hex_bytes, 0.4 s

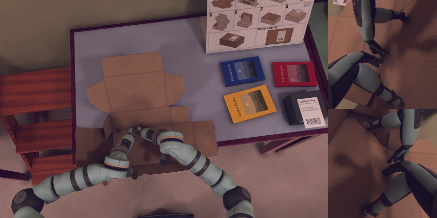R -85 1071 238, 6 98 20, -91 -2 41, 81, tips 13 -11 102, 18 86 105, 4 89 105. L -180 1055 208, -29 95 15, -40 3 -91, 81, tips 13 10 103, 18 -90 104, 3 -89 105. Base. Camera 1084, -3 95 31, 100 3 0

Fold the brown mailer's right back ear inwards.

8007F87FC80080080021680080080080080080080080080086680B915800800800000800800800800800800800800800800800800
